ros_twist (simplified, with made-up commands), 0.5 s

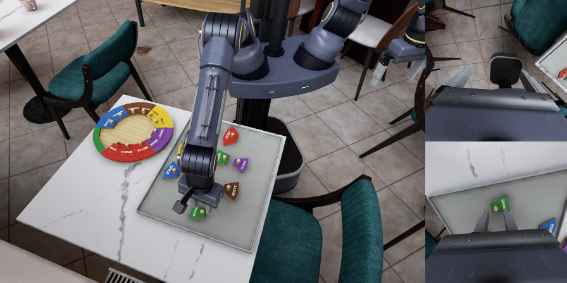R 585 -440 807, 0 0 -100, -62 -78 0, 32. L 418 171 1025, 0 0 -100, 0 -100 0, 110. Base. Camera 944 -488 1532, -62 14 -77, 22 98 0

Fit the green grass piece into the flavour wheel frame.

right_twist: {linear: {x: -0.002, y: -0.001, z: -0.002}, angular: {x: 0.00, y: 0.00, z: 0.00}}
right_gripper: {position: 0.032}
left_twist: {linear: {x: 0.000, y: 0.000, z: 0.000}, angular: {x: 0.00, y: 0.00, z: 0.00}}
left_gripper: {position: 0.110}
cmd_vel: {linear: {x: 0.000, y: 0.000}, angular: {z: 0.000}}
